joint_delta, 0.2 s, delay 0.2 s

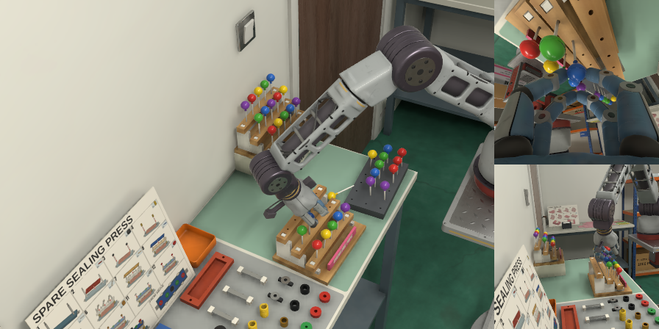R joints -47 46 86 -10 79 87, 639 350 153, -21 -47 -85, 83 -55 10, 20, tips 19 -18 146, 18 19 146, -18 5 147, -18 -6 147. Torso joints 463. Base. Camera 158 1352 1350, 41 -61 -68, -86 -51 -7

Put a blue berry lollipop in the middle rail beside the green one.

R484514489478512537504t500498500i500502500m500502500r500498500
